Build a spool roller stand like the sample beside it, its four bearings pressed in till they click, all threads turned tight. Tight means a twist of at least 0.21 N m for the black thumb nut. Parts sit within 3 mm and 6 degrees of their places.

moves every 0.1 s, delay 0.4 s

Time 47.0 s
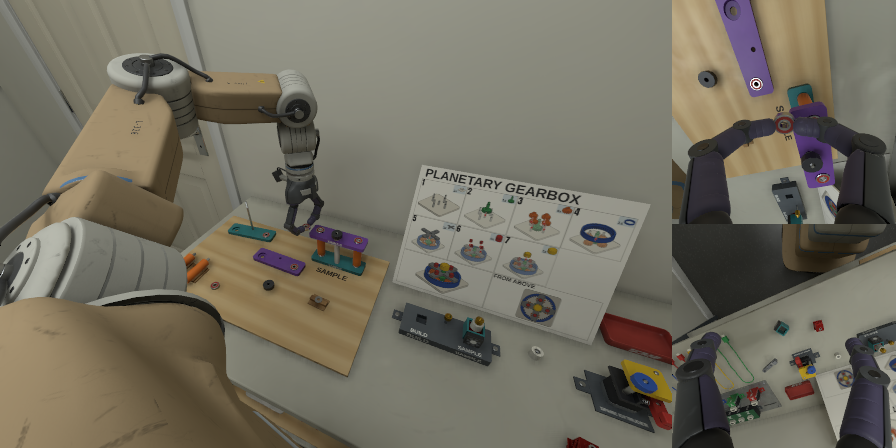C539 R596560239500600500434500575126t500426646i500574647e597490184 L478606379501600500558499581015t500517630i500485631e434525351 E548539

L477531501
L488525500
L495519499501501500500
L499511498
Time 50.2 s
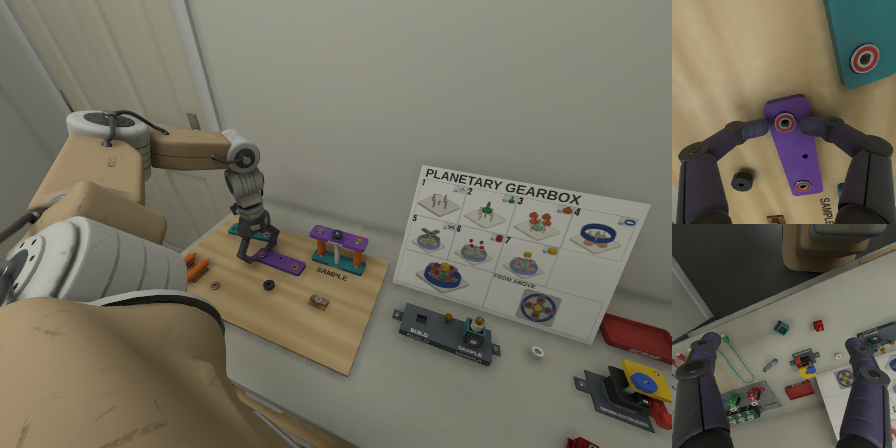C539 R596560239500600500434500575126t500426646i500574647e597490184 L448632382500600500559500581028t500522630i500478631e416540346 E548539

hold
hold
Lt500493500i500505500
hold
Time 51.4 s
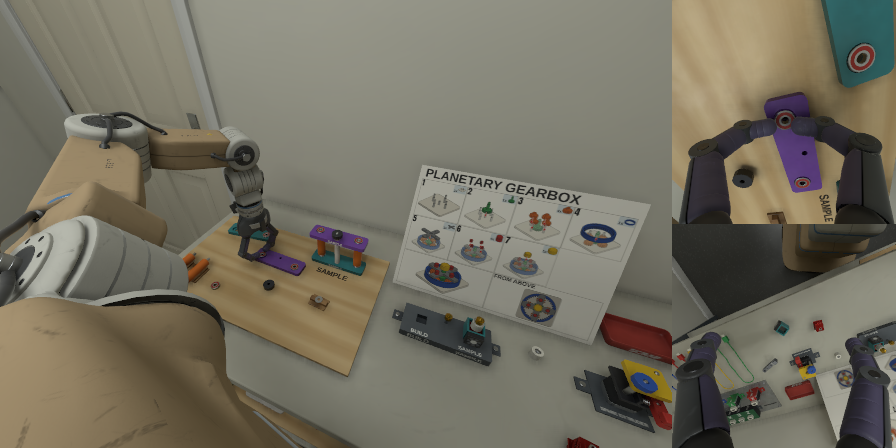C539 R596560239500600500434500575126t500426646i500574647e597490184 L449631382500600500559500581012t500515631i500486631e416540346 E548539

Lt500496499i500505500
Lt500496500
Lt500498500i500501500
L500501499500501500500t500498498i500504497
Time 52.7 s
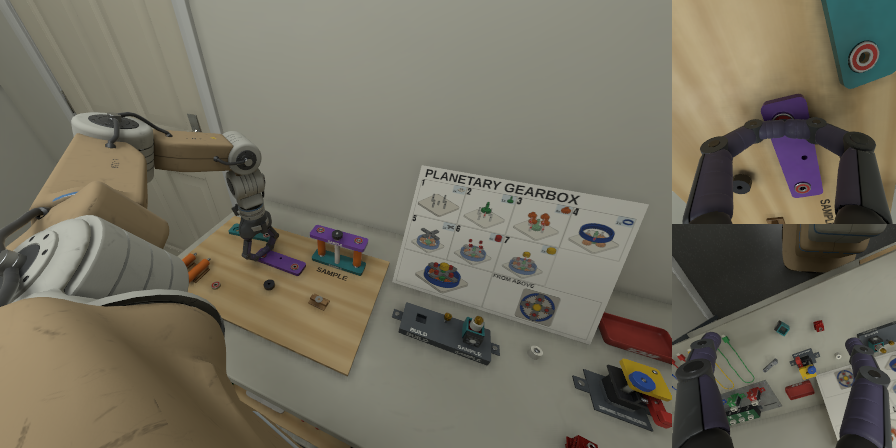C538 R596560239500600500434500575126t500426646i500574647e597490186 L449633383500600500560500580000t500507626i500495627e417540348 E548539

L499511498t500509504i500491504
L499502498t500508504
L499491498t500512506i500489505
L499484498t500520507i500483505
L501481495t500515503i500487502
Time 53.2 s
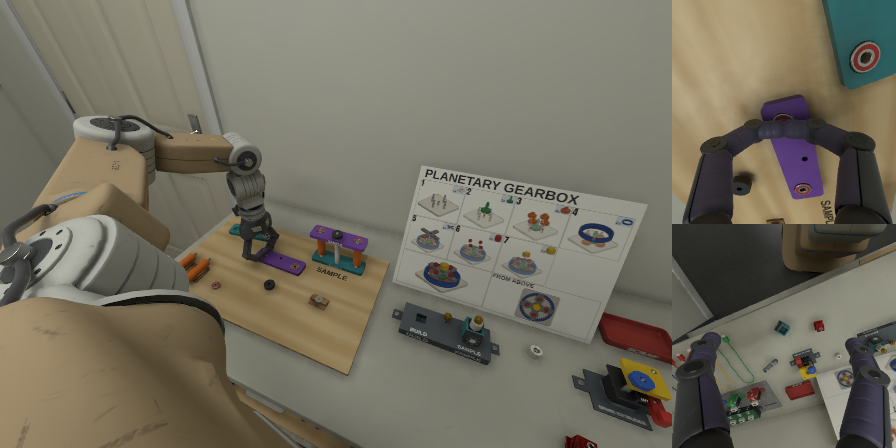C538 R596561240500600500434500575126t500426646i500574647e597490186 L449633384500600500560500580000t500506626i500495626e417542348 E548539

L510480487t500506500i500492501
L519481479t500498498
L529483470500500500500
L536483464
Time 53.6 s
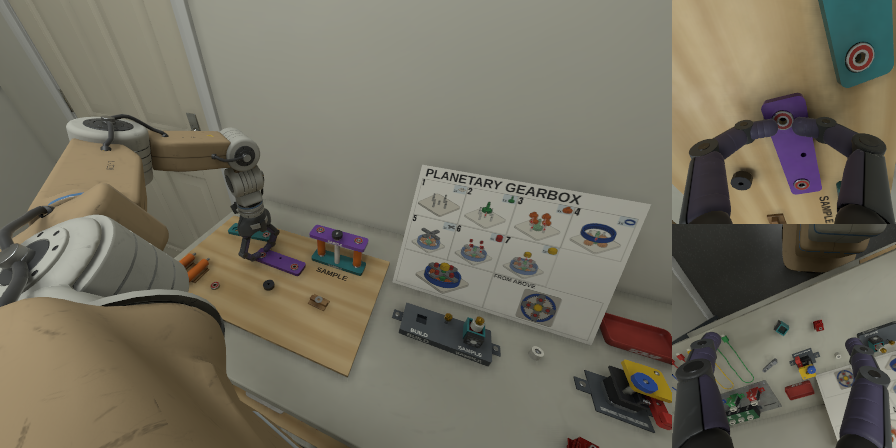C539 R596560239500600499434500575126t500426646i500574647e597490184 L449631382500600500560500580018t500519631i500484630e415541345 E548539

L537484462
L535487463
L529491470
L522495476
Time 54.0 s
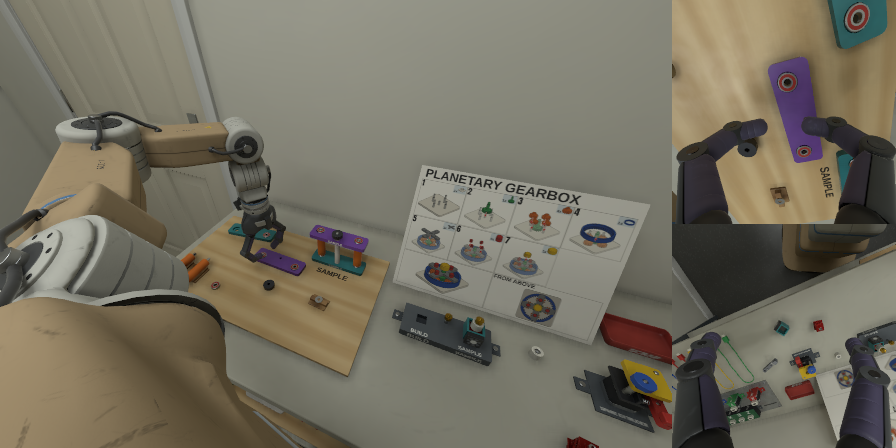C539 R596560239500600500434500575126t500426646i500574647e597490184 L456624375500600501560499580031t500524630i500477631e415540345 E548539

L515499483
L511502488e512493504
L506502494e507495503
L502499497
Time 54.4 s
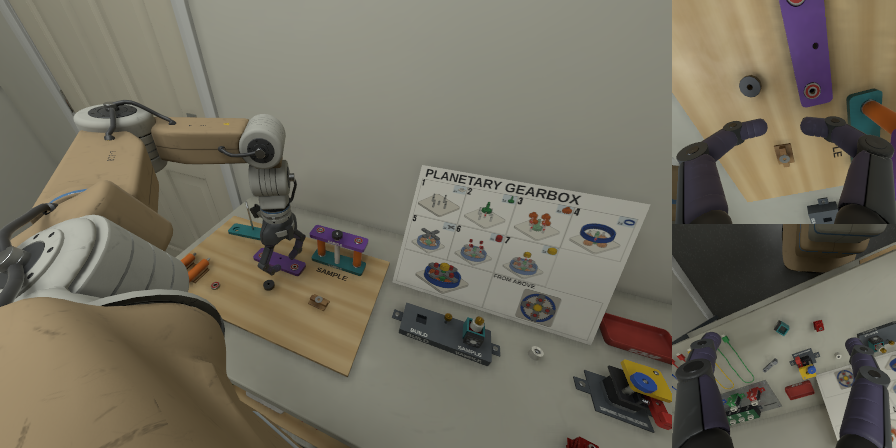C539 R596560239500600500434500575126t500426646i500574647e597490185 L470618360500600501560499580030t500524630i500477631e421537349 E548539

hold
hold
hold
hold
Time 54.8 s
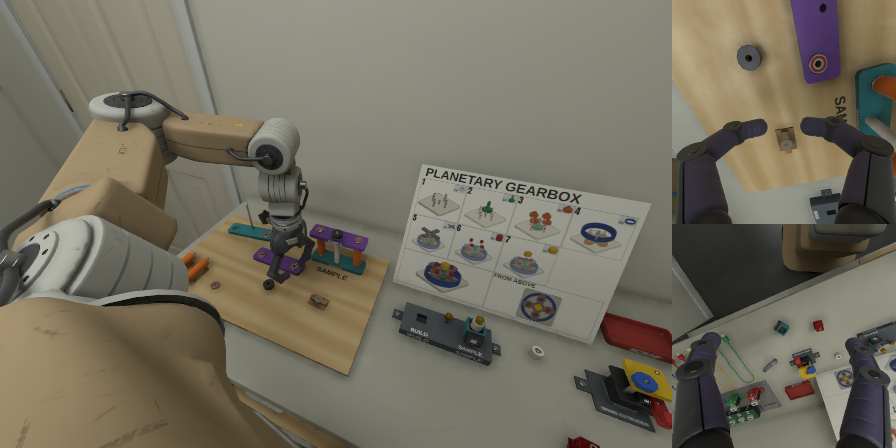C539 R596560239500600500434500575126t500426646i500574647e597489185 L475619355500600500560500580030t500524630i500477631e426535350 E548539

B499502500
B497509503
B494518507
B491527510
B488536513
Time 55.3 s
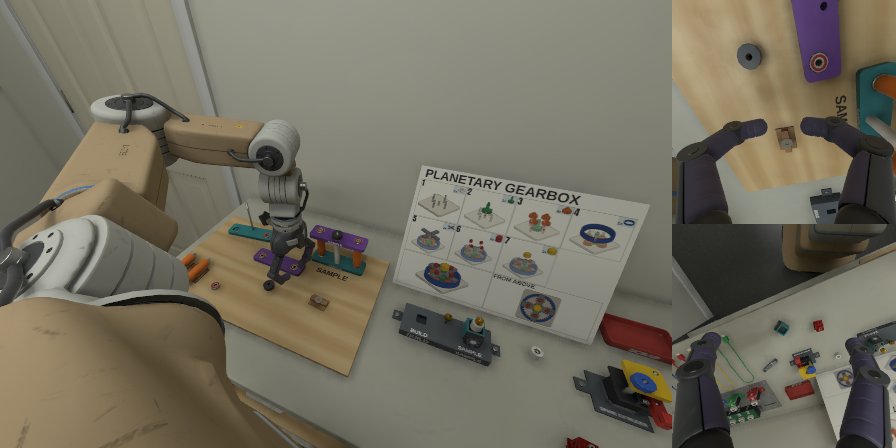C539 R596560239500600500434500575126t500426646i500574647e597490184 L475619355500600500560500580030t500524630i500477631e426535350 E548539

B486542515
B483549518
B482552519
B481555520
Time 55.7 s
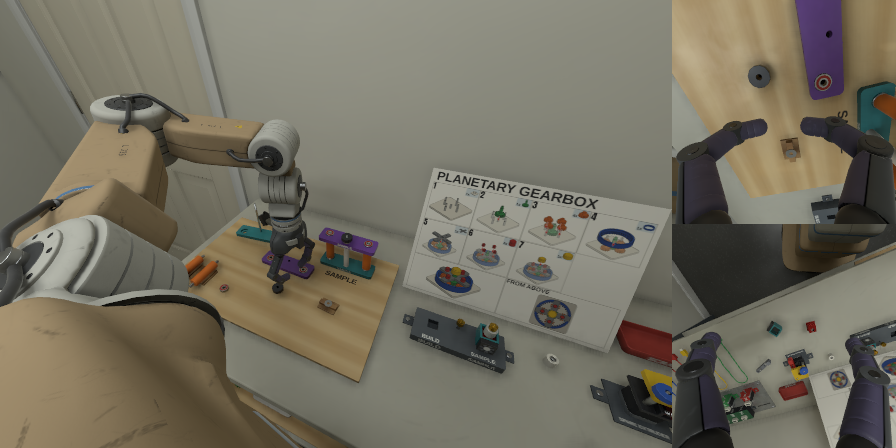C539 R596561239500600500434500575126t500426646i500574647e596490185 L475619355500600500560500580030t500524630i500477631e424535351 E548539

B481556521
B482552520
B483551519
B484546517
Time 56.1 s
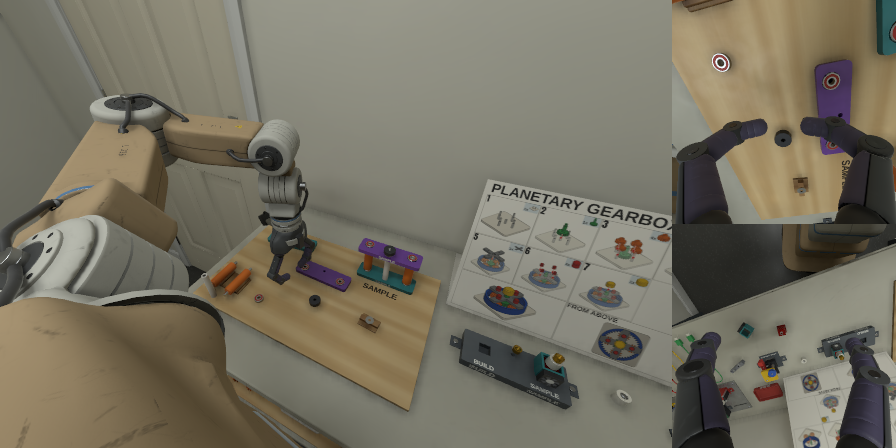C539 R596560239500600500434500575126t500426646i500574647e597490184 L475619355500600500560500580030t500524630i500477631e425535350 E548539

B487538514
B490530511
B493521508
B496513505
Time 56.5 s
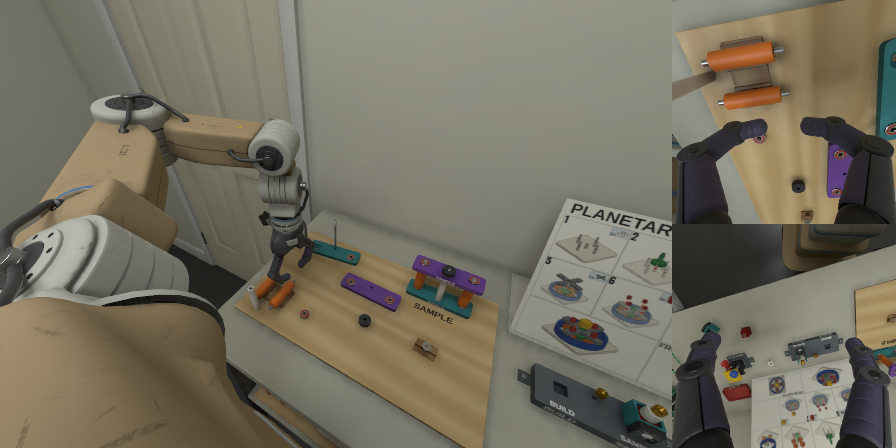C539 R596560239500600500434500575126t500426646i500574647e597490184 L475619355500600500560500580030t500524630i500477631e426535350 E548539

hold
hold
hold
hold
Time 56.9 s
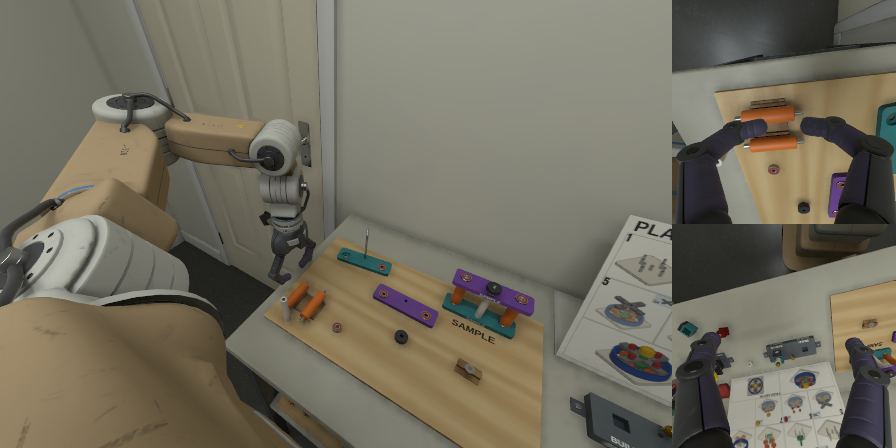C539 R597560239500600500434500575126t500426646i500574647e598490184 L476619355500600500560500580030t500524630i500477631e427535350 E548539

hold
hold
hold
hold
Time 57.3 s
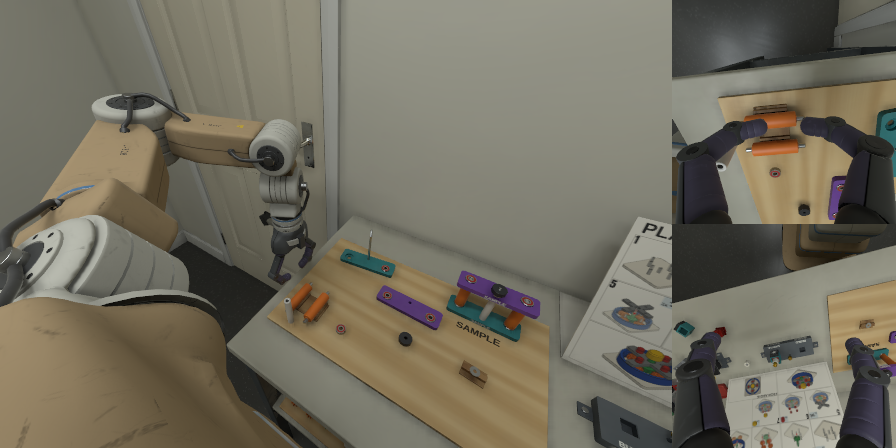C539 R596561239500600500434500575126t500426646i500574647e597490184 L476619355500600500560500580030t500524630i500477631e426535351 E548539

L502492496
L505487493
L513487485500499500500e513488504
L522492477500498500500e524485507
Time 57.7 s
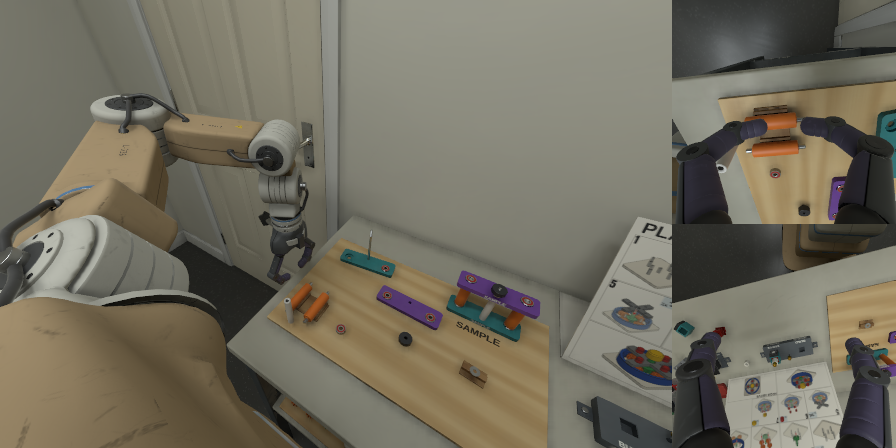C539 R596560239500600500433500575126t500426646i500574647e597490184 L475619355500600500560500580030t500524630i500477631e426535350 E548539

L532498467500498500500e540483509
L538505460500498500500
L537510460499498500500
L534514463499498500500
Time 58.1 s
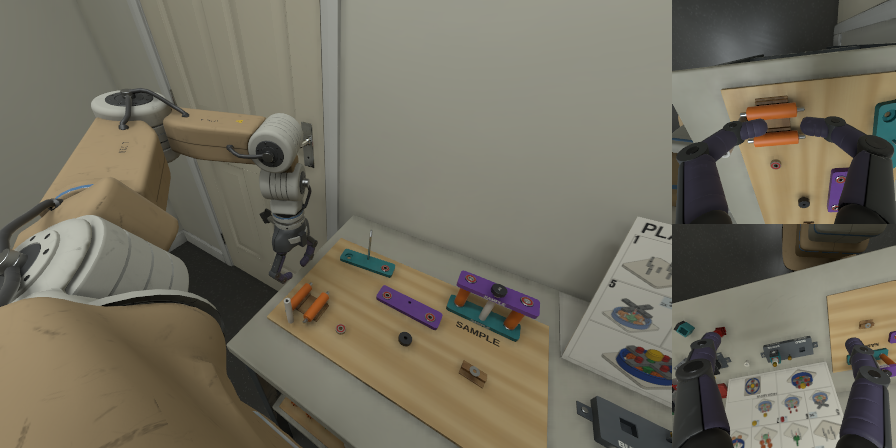C539 R596560239500600500434500575126t500426646i500574647e597490184 L478616352500600500560500580030t500523630i500477631e428533351 E548539

L527516470499498499500
L519516479500498499500
L510515488
L505512494
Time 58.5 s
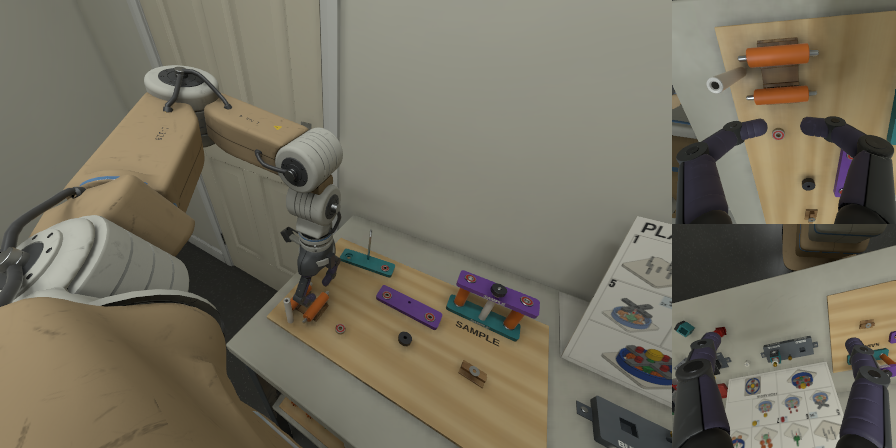C539 R596560239500600500434500575126t500426646i500574647e597490185 L492618338499600501557500582030t500523630i500477631e447527355 E548539

L501507497
hold
R499499499
hold
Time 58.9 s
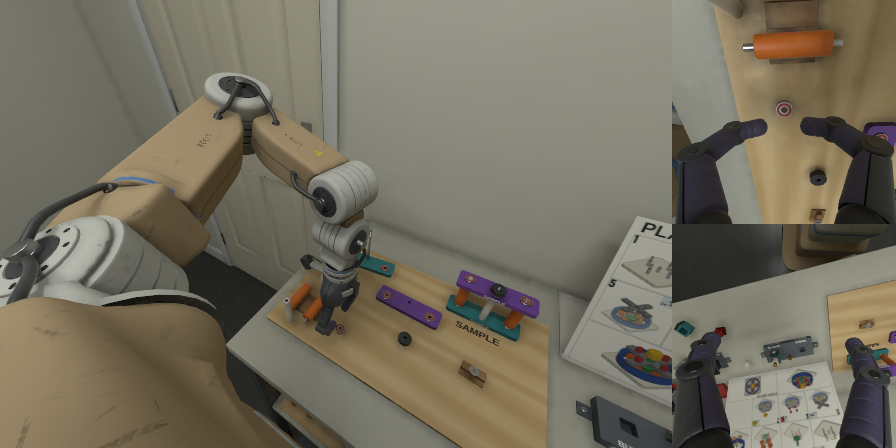C539 R596560239500600500434500575126t500426646i500574647e596490185 L501625328499600501555500583030t500523630i500477631e463530355 E548539

L500498500
hold
L500503499
L499510499500499500500
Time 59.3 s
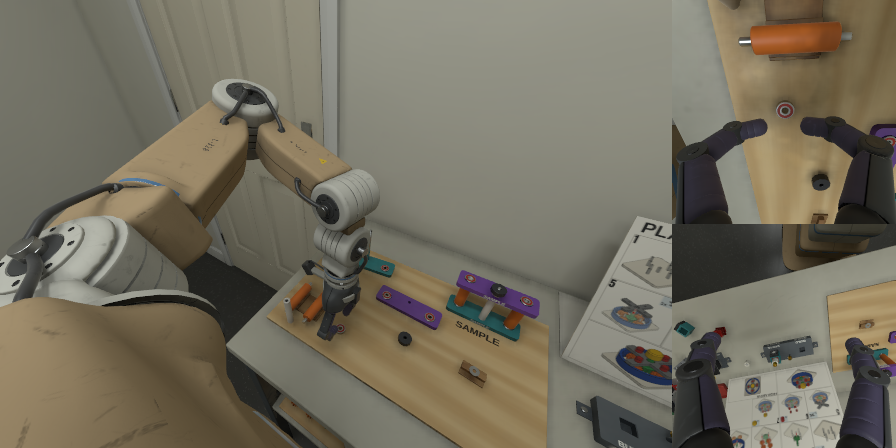C539 R596560239500600500434500575126t500426646i500574647e597490185 L501627328500600500555500583030t500523630i500477631e464532355 E548539

L499514500
L500513500
L500510499
L499507499
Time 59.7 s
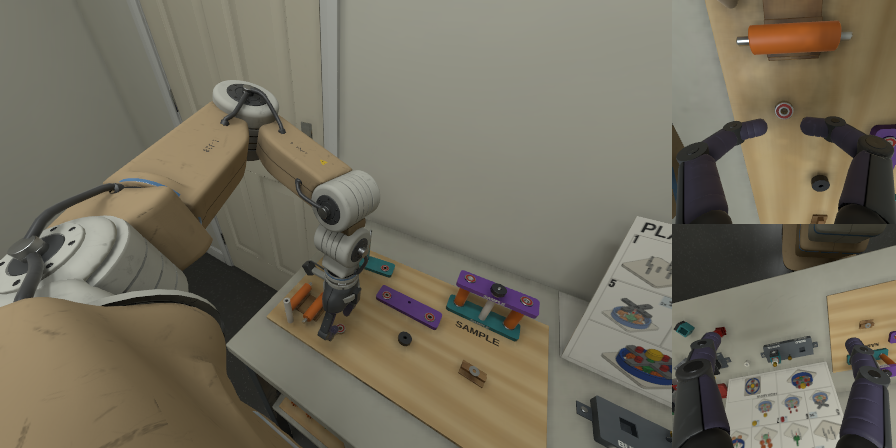C539 R596560239500600500434500575126t500426646i500574647e597490185 L502628328500600500555500584030t500523630i500477631e464532355 E548539

L499504499
hold
hold
hold
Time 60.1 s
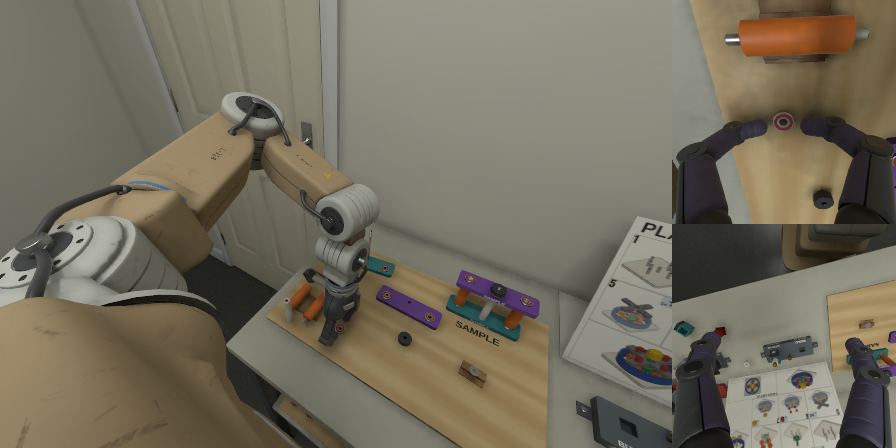C539 R596560239500600500434500575126t500426646i500574647e596490185 L502634328500600500554500584030t500523630i500477631e465537355 E548539

hold
hold
L499499499
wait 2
L499499499
hold
Lt500495500i500505500
hold
Li500505500
Lt500498500i500505500
Lt500498500i500505500
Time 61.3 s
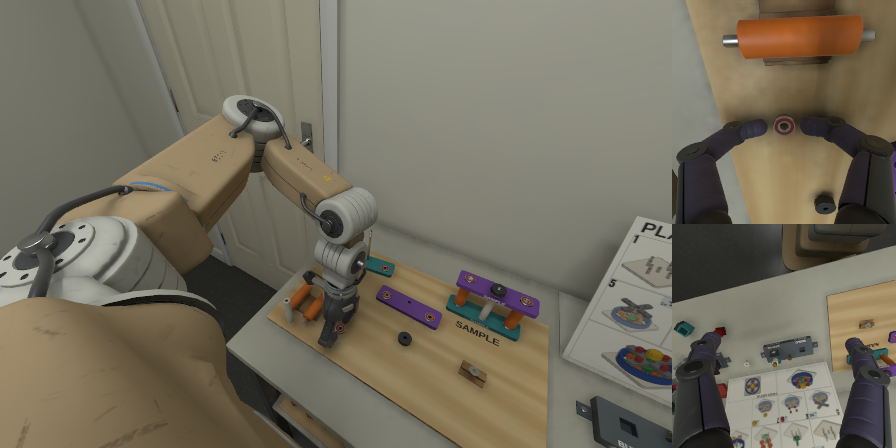C539 R596560239500600500434500575126t500426646i500574647e597490185 L501635328500600500554500584030t500523630i500477631e465538355 E548539

Lt500498500i500505500
Lt500500499i500503498
Lt500497497i500508495
Lt500494496i500512493
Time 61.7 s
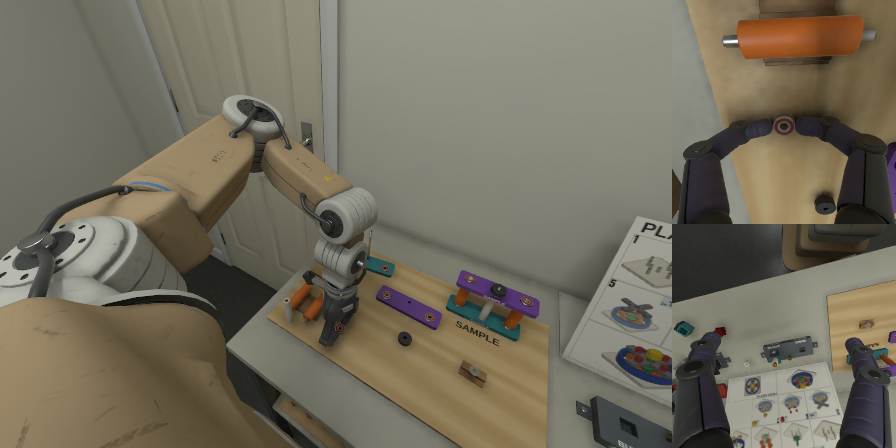C539 R596560239500600500434500575126t500426646i500574647e597490185 L501635328500600500554500584020t500519630i500482631e465538355 E548539

Lt500493496
Lt500492496i500512494
hold
hold
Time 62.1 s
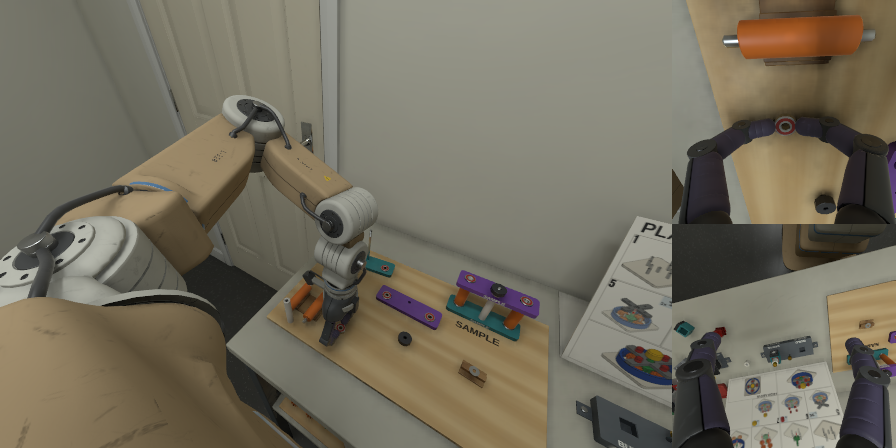C539 R596560239500600500434500575126t500426646i500574647e597490185 L501635328500600500554500584017t500518629i500485630e465538355 E548539

L500494499
L500489500e499489500
L500485507
L501485517500501500500
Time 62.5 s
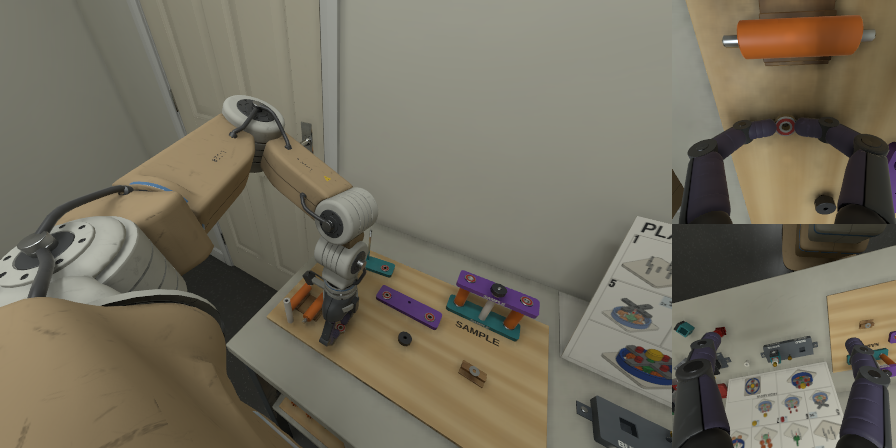C539 R596560239500600500434500575126t500426646i500574647e597490185 L501635328500600500554500584016t500518629i500485630e465538355 E548539

L504487533
L506489549500502500500
L507492558500502500500
L507494562500502500500
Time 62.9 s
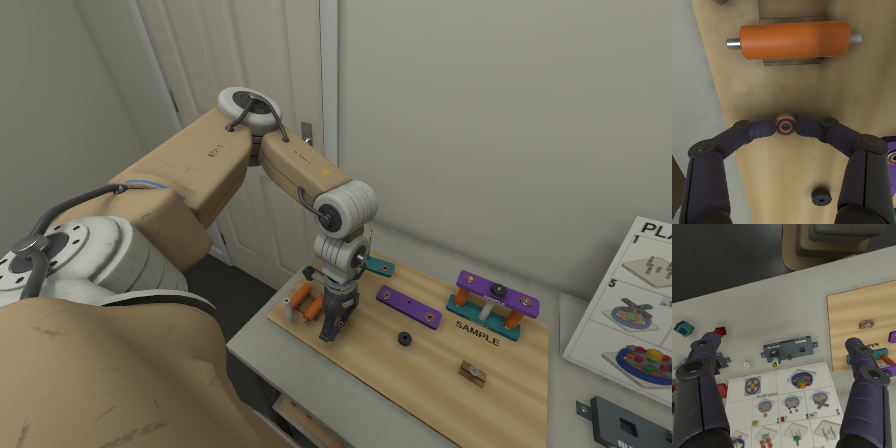C539 R596560239500600500434500575126t500426646i500574647e596490185 L501632330500600500554500584016t500518629i500485630e464534355 E548539

L507495562501502500500
L507496558501502500500
L506498547
L505500538502501500500
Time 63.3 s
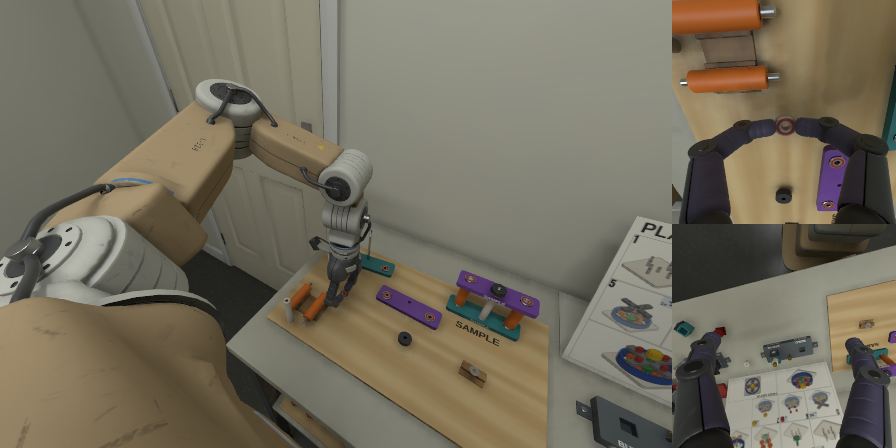C539 R596560239500600500434500575126t500426646i500574647e597490185 L504628348500600499556501583016t500518629i500485630e458532356 E548539

L503503525502501500500
L502504516
L501502507
hold
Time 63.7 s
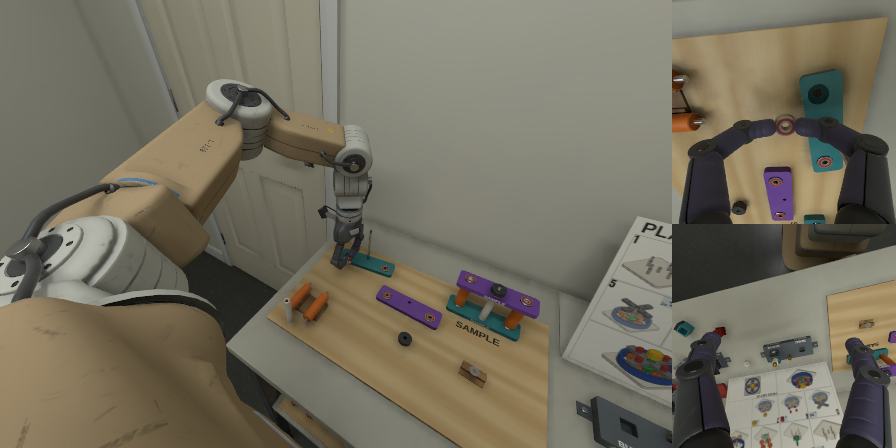C539 R596560239500600500434500575126t500426646i500574647e597490184 L507627373500600498558501581016t500518629i500485630e462533355 E548539

hold
hold
L499503498
L499507497
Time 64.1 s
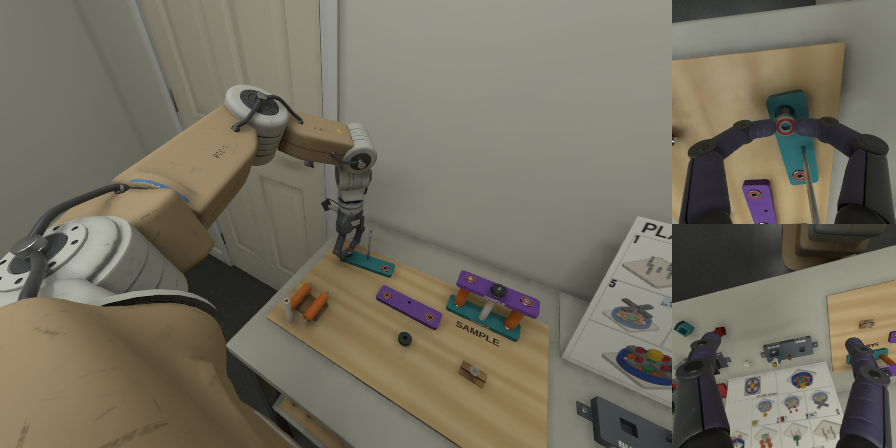C539 R596560239500600500434500575126t500426646i500574647e596490184 L508628381500600499559501581016t500518629i500485630e467534354 E548539

L499508497
L500506498
L500504499
L499502499t500494497i500509496
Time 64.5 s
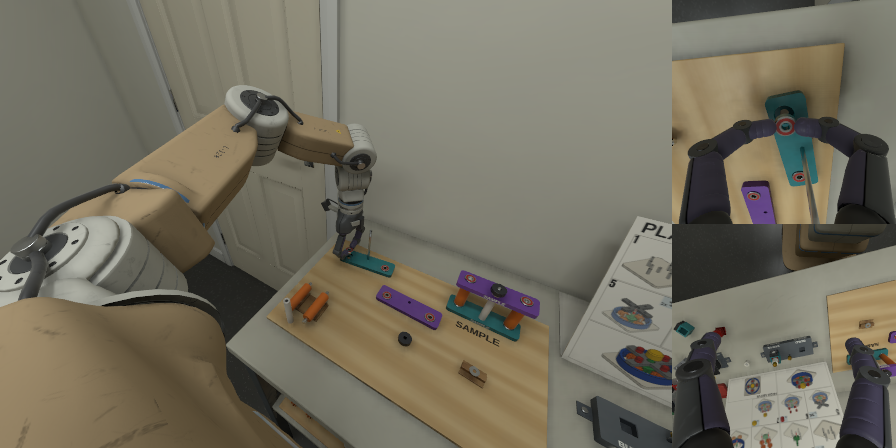C539 R596560239500600500434500575126t500426646i500574647e596490184 L508629381500600500559500581016t500518629i500485630e467535355 E548539

Lt500498499i500503499
L499499498t500501500i500499500
Lt500503500i500497500
Lt500505500i500495500
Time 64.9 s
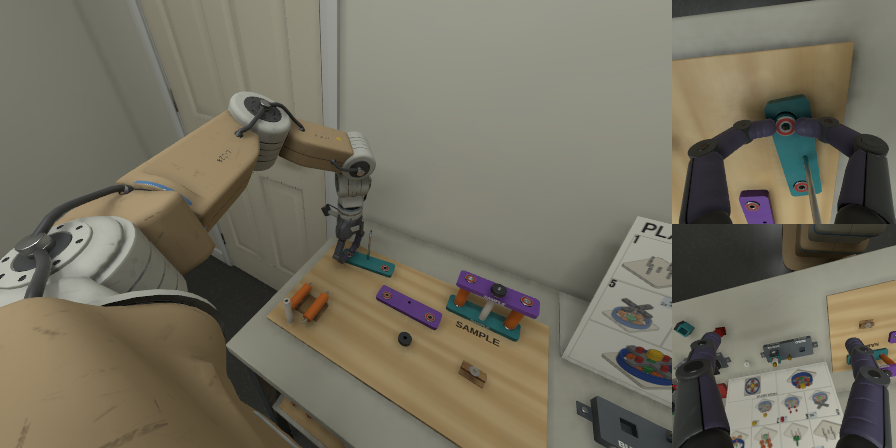C539 R596560239500600500434500575126t500426646i500574647e596490184 L508632381500600500559500581016t500518629i500485630e467537355 E548539

hold
Lt500503500
Li500498500
L500498499
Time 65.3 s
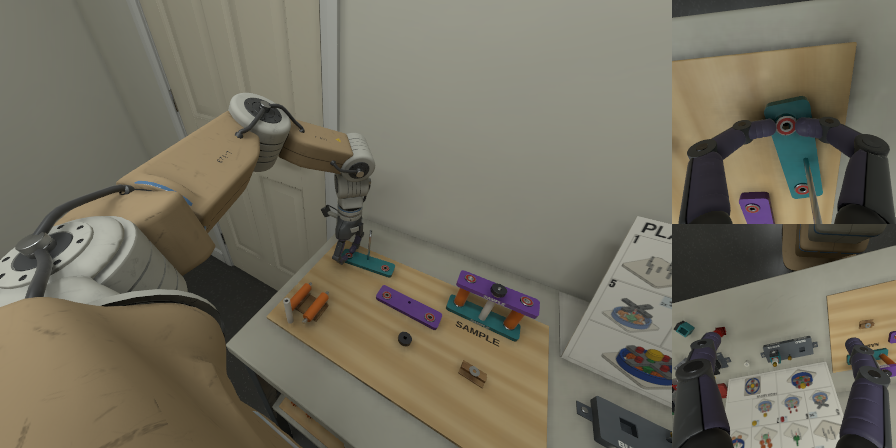C539 R596560239500600500434500575126t500426646i500574647e596490184 L508633381500600500559500581018t500519629i500485630e467537355 E548539

L500495499t500501500i500498500
L500493499i500499500
L500493498t500499501i500499501
L500496498
hold
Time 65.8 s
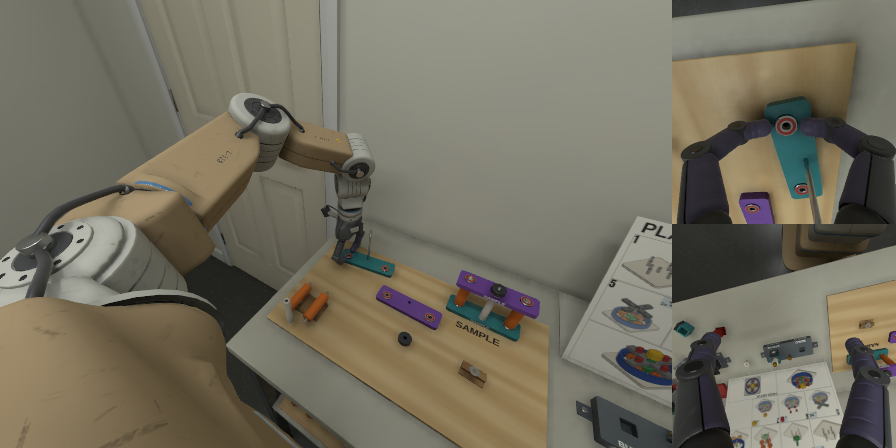C539 R596560239500600500434500575126t500426646i500574647e596490184 L508633381500600500559500581026t500523629i500480630e467537355 E548539

L500498499
hold
hold
Lt500495500i500505500
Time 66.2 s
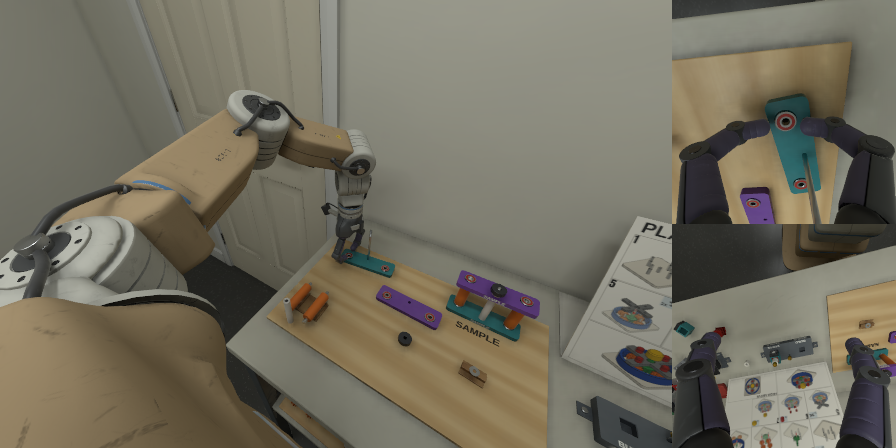C539 R596560239500600500434500575126t500426646i500574647e596490184 L508631381500600500559500581027t500523630i500479630e467536355 E548539

hold
Lt500496500i500505500
Lt500497500i500505500
Li500505500
Lt500497500i500505500
Lt500497500i500505500
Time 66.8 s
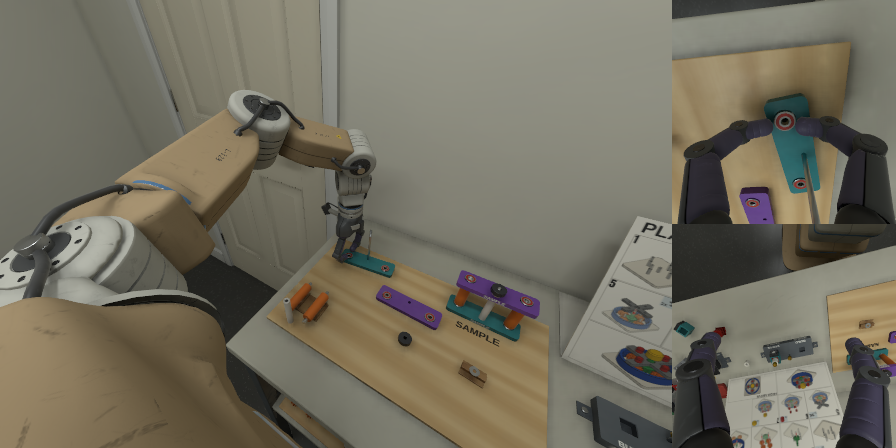C539 R596560239500600500434500575126t500426646i500574647e596490184 L508631381500600500559500581019t500518630i500483631e467536355 E548539

Lt500496500i500505500
Lt500496500i500505500
Lt500496500i500505500
Lt500496500i500504500
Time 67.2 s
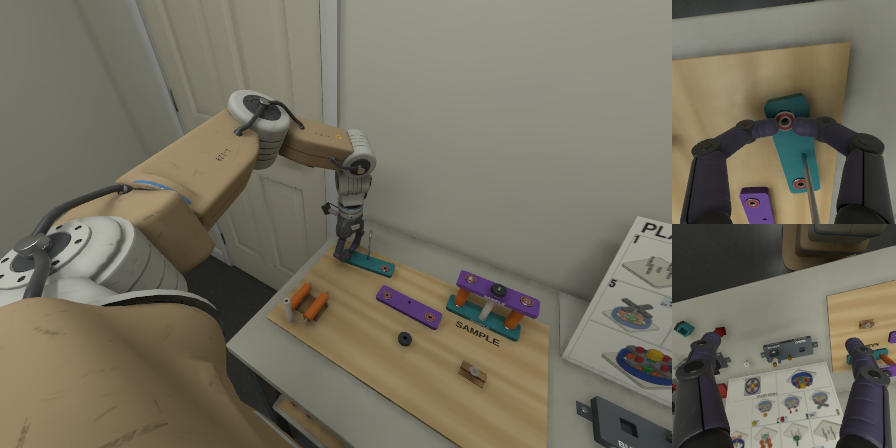C539 R596560239500600500434500575126t500426646i500574647e596490184 L508631381500600500559500581010t500515630i500488631e467536355 E548539

Lt500496500
Lt500496500
L500502498t500500499
L500505499t500499498i500505497
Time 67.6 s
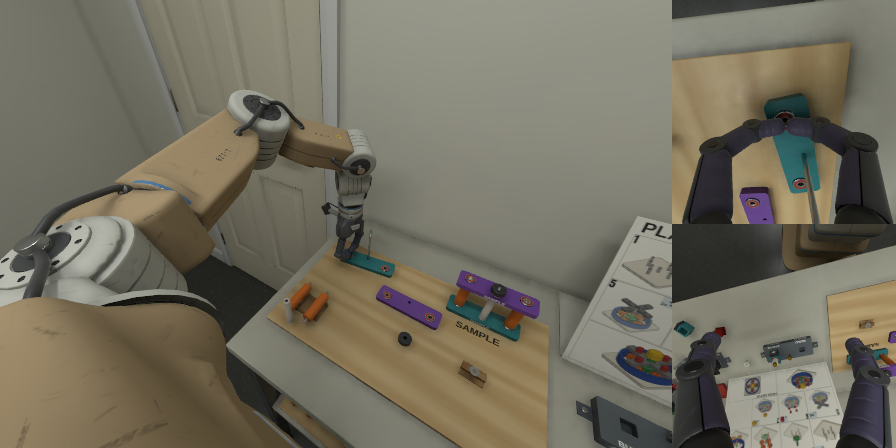C539 R596560239500600500434500575126t500426646i500574647e596490184 L508631381500600500559500581000t500510630i500494631e467536355 E548539

L500508499501501499500t500498498
L500511499t500489494i500517489
L499514498500500500500t500481487i500527478
L499515498t500477483i500532470
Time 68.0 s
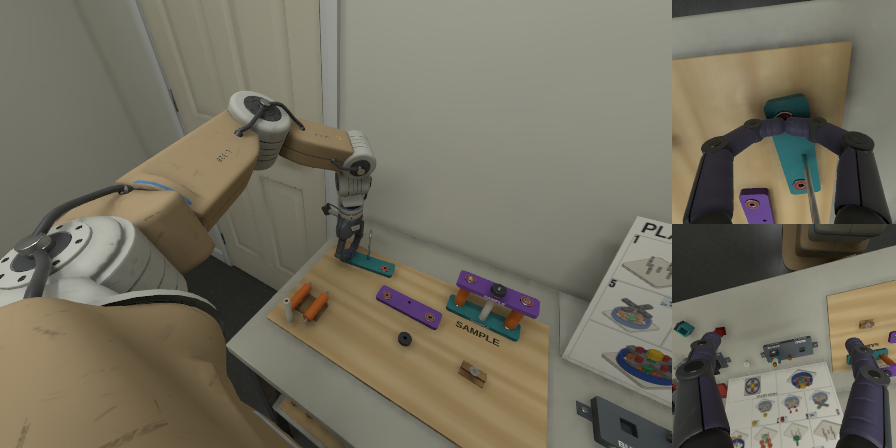C539 R596560239500600500434500575126t500426646i500574647e596490184 L508632381500600500559500581000t500509630i500495631e467536355 E548539

L499515498t500478484i500532471
Li500532472
hold
Lt500479485
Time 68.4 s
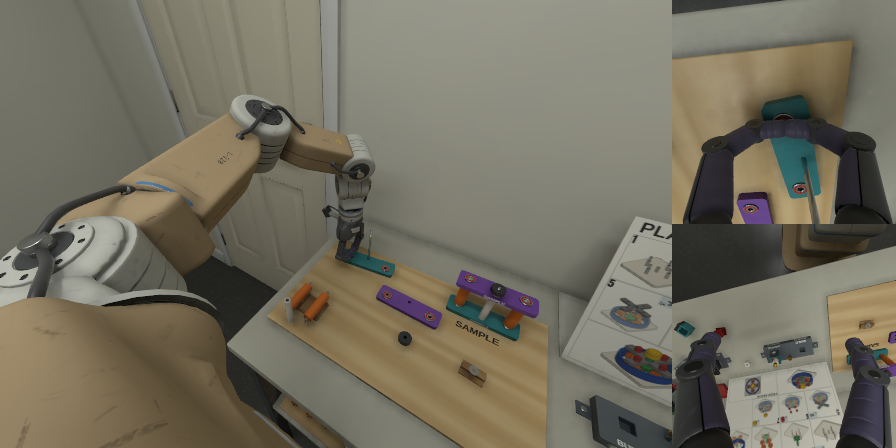C538 R596560239500600500434500575126t500426646i500574647e597490185 L509633382501600501559498581000t500507626i500496627e468538356 E548539

L498512498i500532473
L498503498t500485491i500525483
L498493497t500498499i500506497
L497486495t500514505i500484503
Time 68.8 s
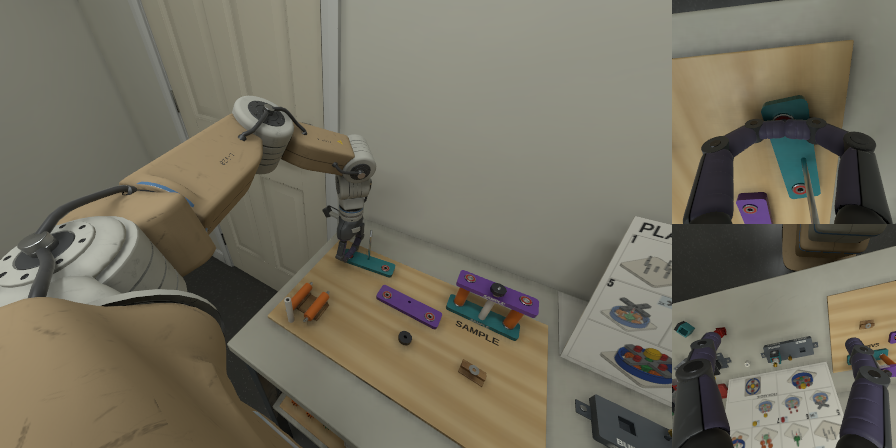C538 R596561240500600500433500575126t500426646i500574647e597490186 L509633382501600501559499581000t500507626i500496627e469538356 E548539

L494481491501498501500t500515503i500482503
L486480481501495502500t500512502
L479480470501493504500i500492501
L472480460501491505500
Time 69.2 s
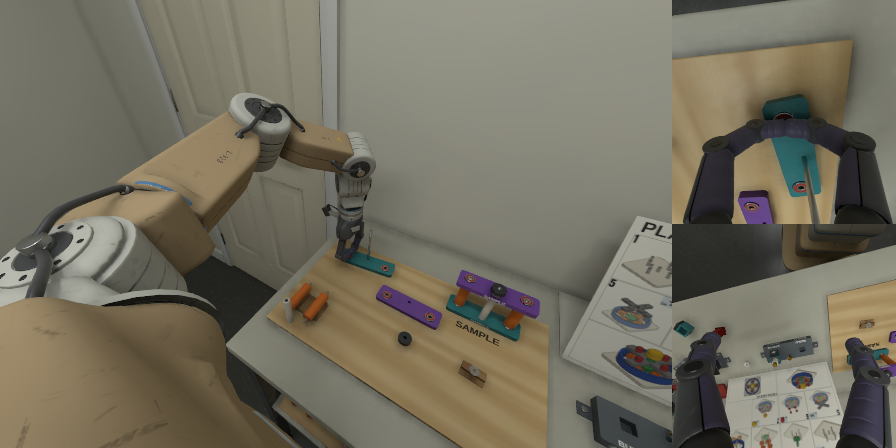C539 R596560239500600499434500575126t500426646i500574647e596490185 L508632381500600500559500580000t500508628i500496628e467537354 E548539

L467479453501489506500e473485499
L464479450502487506500e477482497
L463480449502487507500e486480495
L464481450502488507500e491478494
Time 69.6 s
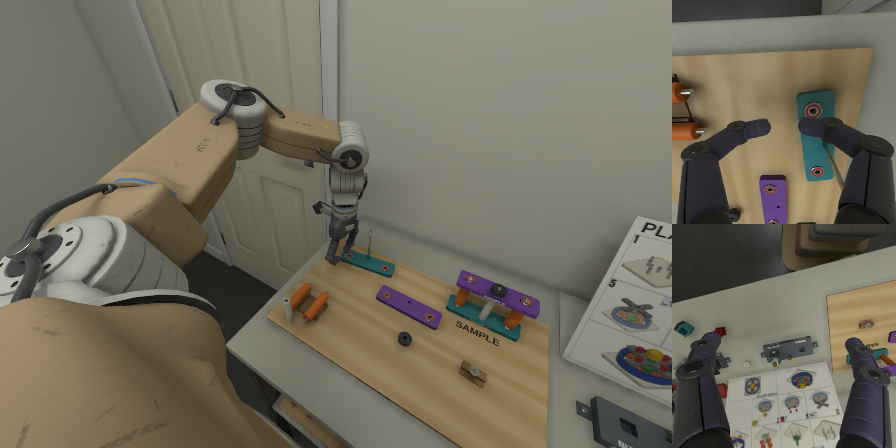C539 R596560239500600500434500575126t500426646i500574647e596490184 L502624372497600502553500585026t500522630i500479631e459532355 E548539

L466483453501489506500e494482494
L471487460501490506500e500487496
L478492468501492505500e503492499
L484497476500495503500e506491497
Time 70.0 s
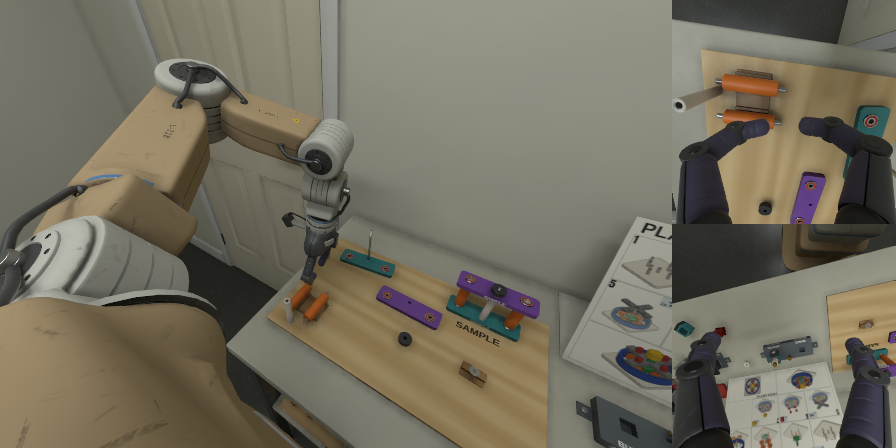C539 R596560239500600500434500575126t500426646i500574647e597490184 L487616352489599505537500593027t500522630i500479631e448525354 E548539

L490500484500497502500e510480494
L494500491e510480493
L497499497499499501500e505490496
L499499499e502498499
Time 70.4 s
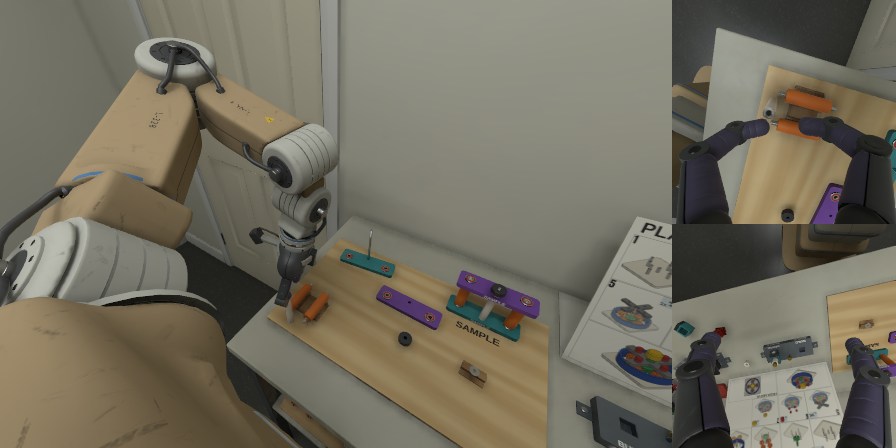C539 R596560239500600500434500575126t500426646i500574647e597490185 L476612337482598506525499597027t500522630i500479631e446520353 E548539

hold
L500500499
L500506498
L500512498
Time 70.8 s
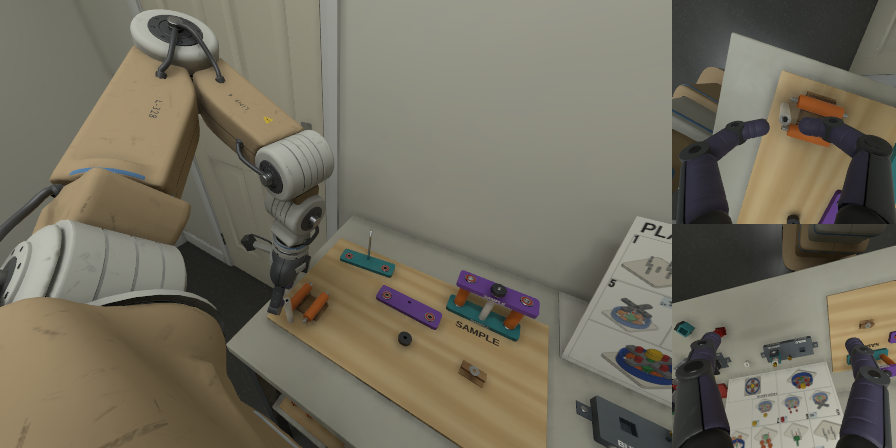C539 R596560239500600500434500575126t500426646i500574647e597490185 L473612334480598505523499597027t500522630i500479631e449513350 E548539

L499514499
L499513499e505515505
L500511499500500500500e504515505
L500508499e502512504
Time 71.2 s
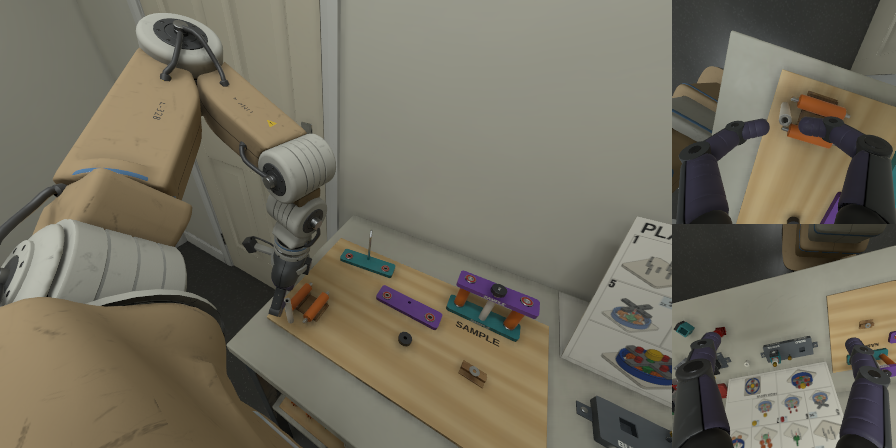C539 R596560239500600500434500575126t500426646i500574647e597490185 L474614334480598505523500597027t500522630i500479631e450514351 E548539

L499506499
L500505499
hold
hold
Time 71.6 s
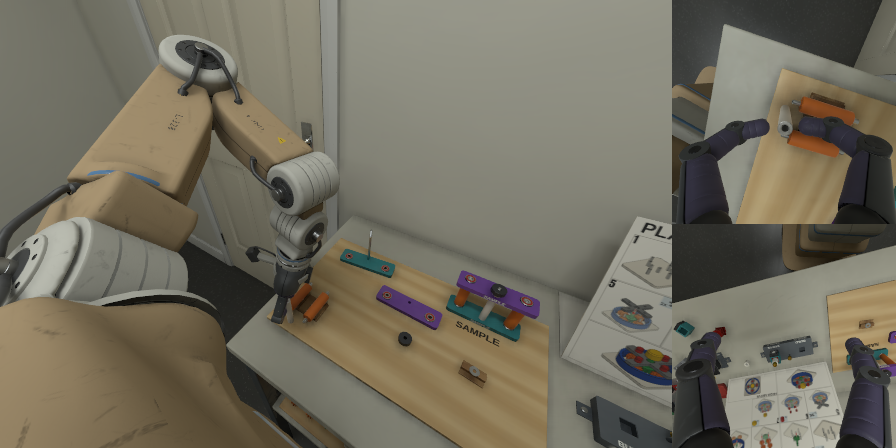C539 R596560239500600500434500575126t500426646i500574647e597490185 L474620334480598505523500597027t500522630i500479631e452520353 E548539

hold
Lt500494500i500505500
hold
Lt500495500i500505500
